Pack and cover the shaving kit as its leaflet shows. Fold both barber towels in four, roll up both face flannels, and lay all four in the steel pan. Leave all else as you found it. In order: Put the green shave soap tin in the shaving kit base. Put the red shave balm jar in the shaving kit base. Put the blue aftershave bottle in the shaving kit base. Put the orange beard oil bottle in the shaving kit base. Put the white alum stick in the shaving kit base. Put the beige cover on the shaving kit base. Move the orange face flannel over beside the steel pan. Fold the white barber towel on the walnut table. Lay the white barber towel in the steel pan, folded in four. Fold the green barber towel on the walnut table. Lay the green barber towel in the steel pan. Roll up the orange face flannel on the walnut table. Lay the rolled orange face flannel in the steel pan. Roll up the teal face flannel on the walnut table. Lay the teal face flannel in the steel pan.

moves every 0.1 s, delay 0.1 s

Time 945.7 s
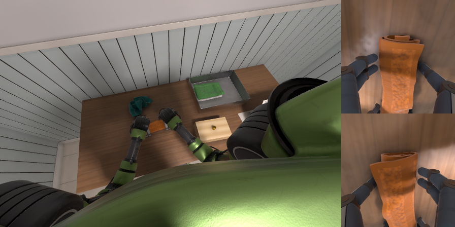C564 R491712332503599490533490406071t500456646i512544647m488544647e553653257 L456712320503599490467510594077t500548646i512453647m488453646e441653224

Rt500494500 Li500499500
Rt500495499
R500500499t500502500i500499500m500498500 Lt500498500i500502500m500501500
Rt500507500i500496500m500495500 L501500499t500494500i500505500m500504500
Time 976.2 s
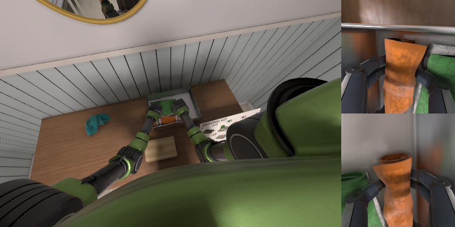C564 R512732350505596473519473406033t500475646i512525647m488524647e544653270 L475732342505596473481527594032t500525646i512476647m488476647e452647262

Rt500497500i500502500m500503500 Lt500503500i500497500m500498500
L500500498i500498500
Rt500498500
Ri500501500
Rt500498500i500502500m500502500 L500498499t500502500i500498500m500497500
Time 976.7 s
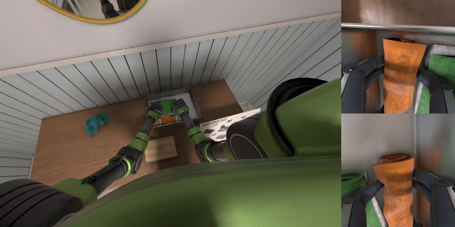C564 R512732350505596473519473406038t500472645i512527647m488527647e544653270 L475733342505596473481527594038t500528646i512473647m488473647e452647262

R500498499m500501500 Lt500501500i500499500m500499500
R500497499t500496500i500504500m500504500 L500497499t500504500i500496500m500496500
R500496499t500499500i500501500m500501500 L500496499t500501500i500499500m500499500
R500496499t500496500i500504500m500505500 L500496499t500505500i500495500m500495500
R500496499t500499500i500501500m500501500 L500496499t500501500i500499500m500499500
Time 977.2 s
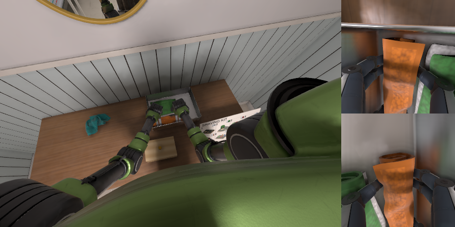C564 R512732350505596473519473406043t500469645i512530647m488530647e544653270 L475732342505596473481527594043t500530646i512471647m488471647e452647261

R500496499t500495500i500505500m500505500 L500496499t500505500i500495500m500495500
R499496499t500499500i500501500m500501500 L500496499t500501500i500499500m500499500
R499494499t500495500i500505500m500505500 L499494499t500505500i500495500m500495500
R499492499t500499500i500502500m500501500 L499492499t500501500i500499500m500499500
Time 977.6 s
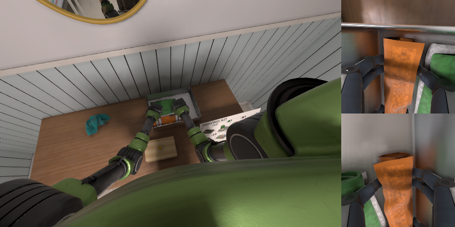C564 R512731350505596473519473406049t500466645i512533647m488533647e544653270 L475731342505596473481527594049t500534646i512468647m488467647e452647261

R500489499t500495500i500505500m500505500 L499490499t500505500i500495500m500495500
R500488499t500499500i500501500m500501500 L500488499t500501500i500499500m500499500
R500488499t500495500i500505500m500505500 L500488499t500505500i500495500m500495500
R500488500 L500487499
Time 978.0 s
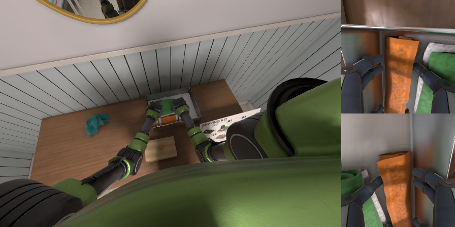C564 R512728350505596473519473406056t500463645i512536647m488536647e544653269 L475728342505596473481527594056t500537646i512464647m488464647e451648260

R500485500 L500485500
R500480499501500500500i500503499 L500480500501499500500
R500476499i500503499 L500476500
R500474499502500500500i500503499 L500474499502500501500
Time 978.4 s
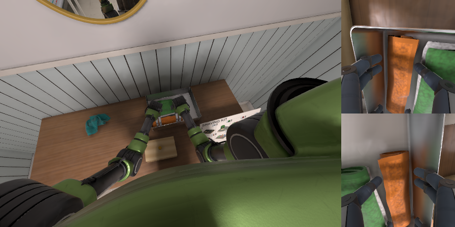C564 R512724350505596473519473406062t500460645i512538647m488539647e545653269 L475724342506596473481527594062t500540646i512461647m488461647e451648259

R499473499502500500500i500502500 L500473499502500501500
R499473499502500501500i500500501 L499473499502500501500
R499478500i500499500 L499479500
Ri500499500 L499486500501500500500
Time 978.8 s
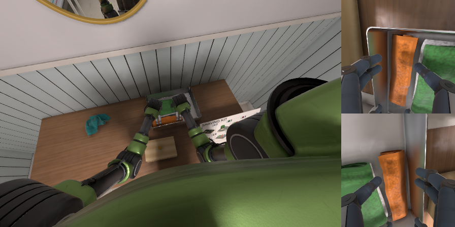C564 R512716350505597476519475405063t500460645i512541646m488539647e545653267 L475716343505597476480525595062t500540646i512461647m488461647e450649257

hold
hold
L500499499
hold
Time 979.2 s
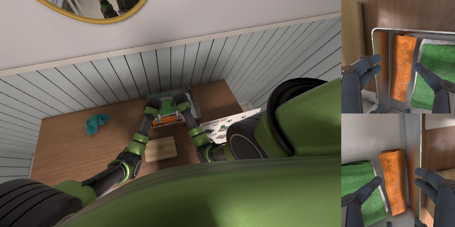C564 R512713350504597476519476405063t500460645i512540646m488539647e545653267 L475712343505597476480524595062t500540646i512461647m488461647e450649256

hold
R499497499501500500500 L499498499501500500500
R499495499502500500500t500502500i500498500m500498500 L499495499t500498500i500501500m500502500
R497488500505501500500t500503500 L497488498504499501500t500497499i500503499m500503499
R494479500508502501500t500501500i500499500m500499500 L495480497507498502500t500499500i500501500m500501500
R490470501511503502500t500501500i500499500m500499500 L492471496511496503500t500498500i500502500m500502500
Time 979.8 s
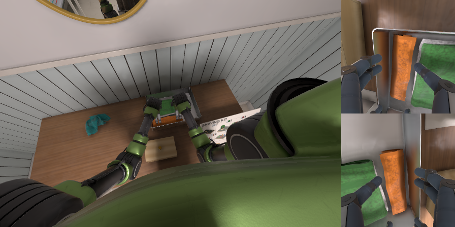C564 R511711351504598479519478404060t500461645i512538646m488538647e546653265 L474711343505598479480522595059t500538646i512463646m488463647e450649254

R488462502514503502500t500505500i500496500m500496500 L490464496513495503500t500495500i500504500m500504500
R483460505514504503500i500495500m500495500 L486461496514494504500t500496500
R478463507513504502500i500495500m500495500 L481463496513494504500i500503500
R472470511510505502500i500498500m500498500 L474469497510493503500t500499500i500501500m500501500
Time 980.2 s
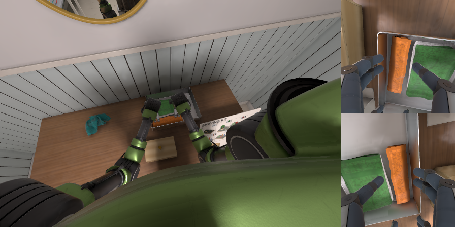C564 R507700353501600493516493402052t500465645i512535647m488535647e547653263 L471700343502600492474508596052t500535646i512466646m488466647e448651247

R465477515506505501500m500499500 L466476498506492502500t500497500i500502500m500502500
R460483518503505501500t500502500i500498500m500498500 L460483499503492501500t500499500i500501500m500501500
R456487520502505500500t500501500i500499500m500499500 L456487498502491501500t500497500i500502500m500502500
R455489520501505500500t500502500i500498500m500498500 L454489498501491500500t500499500
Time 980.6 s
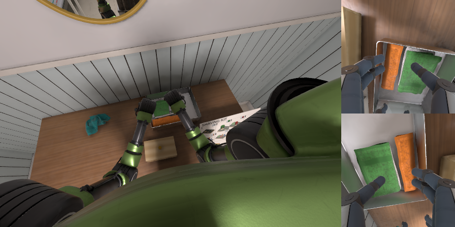C564 R498693357500600499511499401050t500467645i512534647m488533647e544653268 L462693343500600499467501595049t500533646i512467647m488467647e446652244

R454489520500505500500t500501500 L453490498500491500500
R455489520500505500500 L453490498500491500500i500501500
R455489520500505500500i500498500 L453491498500491501500i500501500m500501500
R455490520500505500500 L454490498500491501500
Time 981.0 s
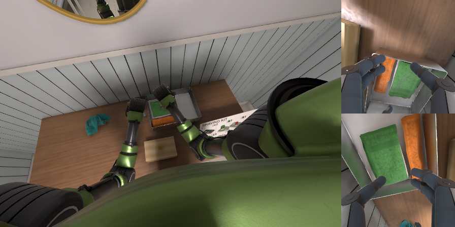C564 R482690364500600500505500400047t500468645i512532647m488532647e533650281 L446690342501600500457500590047t500532646i512468647m488468647e443652242

R456490520500505500500i500499500 L454490498500491501500
R458491518501505501500 L457491498500492500500
R463491516501504501500 L462492498500493500500
R472493512501503501500 L471493499500495501500
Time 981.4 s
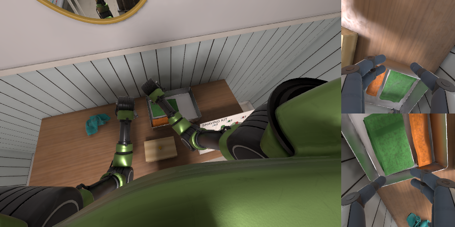C564 R469687371500600500499500400046t500468645i512531647m488532647e523646290 L432687342501600500449500586047t500532646i512469647m488469647e442652243

R482495508500502500500 L481495499500496501500
R490497504 L490497499
R496498501500501500500 L496498499
hold
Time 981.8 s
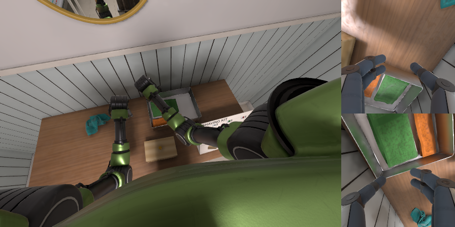C564 R463686374500600500497500400046t500468645i512531647m488532647e520644293 L426686342500600500446500584047t500532646i512469647m488469647e442652244

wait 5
R501499499
L502499499
hold
R501499499
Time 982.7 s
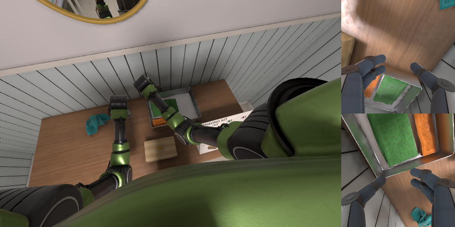C564 R462685374500600500497500400046t500468645i512531647m488532647e519644293 L425685342500600500445500584047t500532646i512469647m488469647e441652244

hold
hold
B500501500
B500506500
B500514500
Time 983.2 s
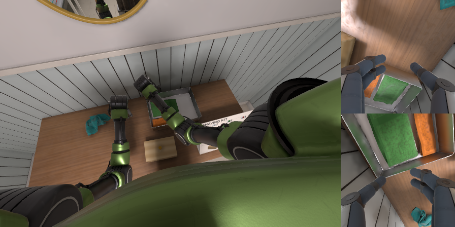C564 R462685374500600500497500400046t500468645i512531647m488532647e519644293 L426685342500600500445500584047t500532646i512469647m488469647e441652244

B500524501
L496500498 B500533501
B500542502
B500549502
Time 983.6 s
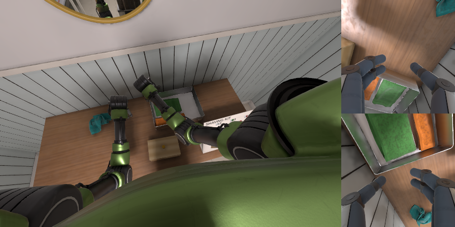C565 R461685373500600500497500400046t500468645i512531647m488532647e515644292 L424685342500600500445500584047t500532646i512469647m488469647e437652242

B500554502
B500558502
B500561502
R501499499 B500563502
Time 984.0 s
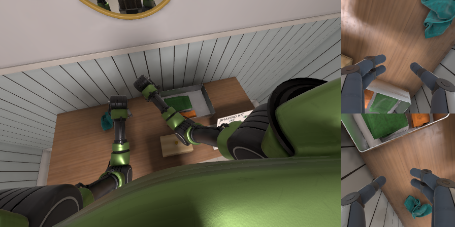C564 R462685374500600500497500400046t500468645i512531647m488532647e519644293 L425685342500600500445500584047t500532646i512469647m488469647e441652244

B500564502
B500563502
B500560502
B500556502
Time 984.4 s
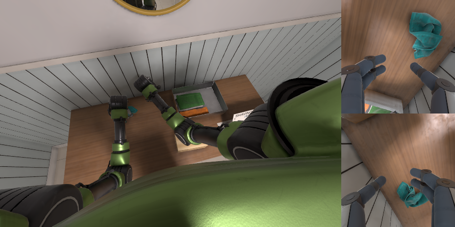C564 R463685374500600500497500400046t500468645i512531647m488532647e520644293 L426685342500600500445500584047t500532646i512469647m488469647e441652244

B500551501
B499545501
B499537501
B500529501
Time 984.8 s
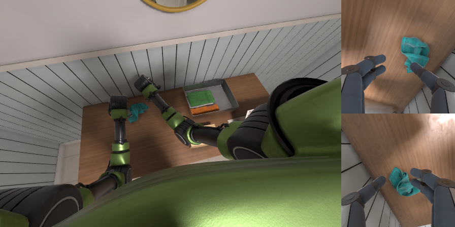C564 R463685374500600500497500400046t500468645i512531647m488532647e521644293 L426686342500600500445500584047t500532646i512469647m488469647e443652244

B501520501
B500511501
hold
hold
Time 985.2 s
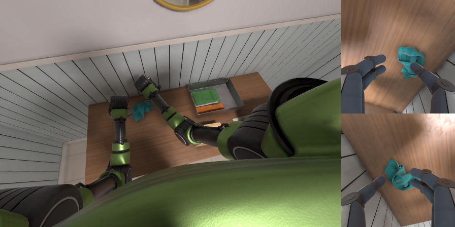C564 R464685374501600500497500400046t500468645i512531647m488532647e521644294 L427686342500600500445500584047t500532646i512469647m488469647e443652245

hold
hold
hold
hold
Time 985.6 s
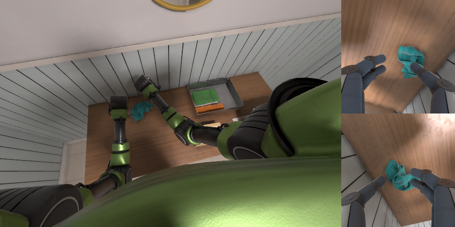C564 R462685374500600500497500400046t500468645i512531647m488532647e519644293 L425685342500600500445500584047t500532646i512469647m488469647e440652244

hold
hold
hold
hold
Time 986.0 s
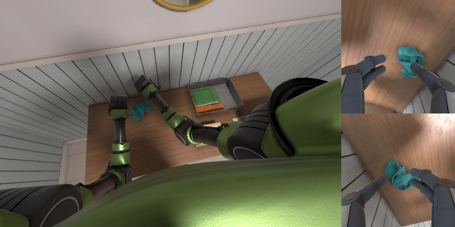C564 R463685374500600500497500400046t500468645i512531647m488532647e520644293 L426686342500600500445500584047t500532646i512469647m488469647e442652244

R501501499 L501501499
R500507499e499507501 L500507499e500507501
R500515499e499515501 L500515499e500516501
R500524499e499523501 L500525499e500524501
